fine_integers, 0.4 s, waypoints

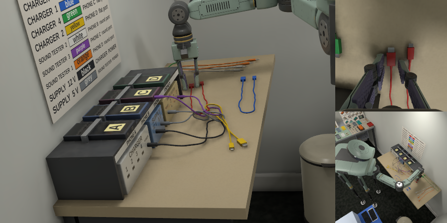R 786 134 820, 0 0 -100, -55 -83 1, 27. Base. Camera -564 892 1360, 83 -40 -38, -49 -86 -17
78572,13351,82050,30040,-9025,-19,2734,0,0,0

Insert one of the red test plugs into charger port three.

78572,13351,81650,30053,-9033,-5,43,50,3,3
